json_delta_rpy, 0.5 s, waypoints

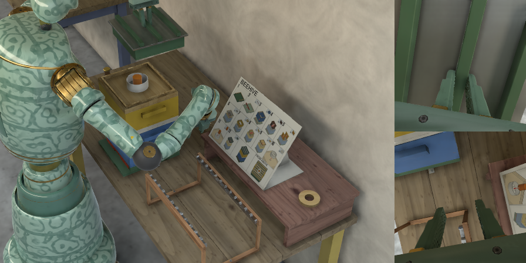R 469 -335 223, 0 35 -94, 100 0 0, 45. L 558 188 383, -1 -20 -98, -100 4 0, 17. Base. Camera -428 -1832 1664, 40 66 -64, 86 -52 0

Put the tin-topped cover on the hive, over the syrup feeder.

{"right": {"position": {"x": -0.3, "y": -0.1, "z": 0.2}}, "left": {"position": {"x": -63.4, "y": -90.9, "z": 97.5}, "rotation": {"roll": -0.2, "pitch": -0.1, "yaw": 0.7}, "grip": 0.01}, "base": {"forward": 0.0, "left": -0.1, "turn_left": 0.0}}
